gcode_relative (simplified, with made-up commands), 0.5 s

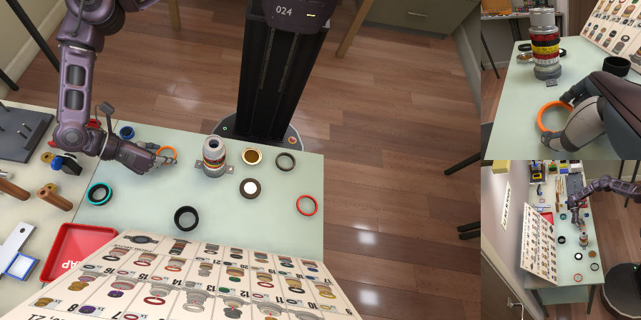R 420 -270 16, -55 39 -74, 54 84 4, 30, tips 13 14 104, 13 76 107, 5 37 55, -8 35 49, -18 34 45. Base. Camera 712 -69 621, -46 0 -89, -16 98 8

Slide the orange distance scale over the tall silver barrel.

G91 G1 X2.4 Y-1.8 Z6.0 A-3.5 B-6.4 C-1.4 S15.1
